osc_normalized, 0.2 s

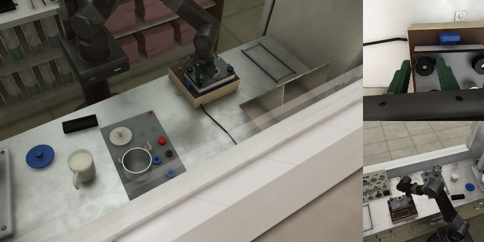R 534 294 129, 1 1 -100, -100 -5 -1, 39. Base. Camera 1285 -295 1099, -50 34 -80, 52 85 3

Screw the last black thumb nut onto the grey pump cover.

[-0.003, 0.000, 0.012, 0.000, 0.000, 0.000, 0.29, 0.000, 0.000, 0.000]
